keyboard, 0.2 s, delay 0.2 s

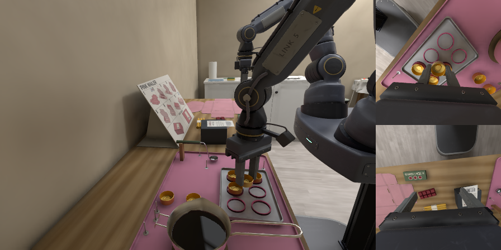R 259 145 905, 0 100 0, -20 0 -98, 110. L 141 309 417, -1 100 0, -87 0 -49, 35. Base. Camera 361, -2 35 94, 100 5 0

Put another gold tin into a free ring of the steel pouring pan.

L> d4 f4 s1 x2
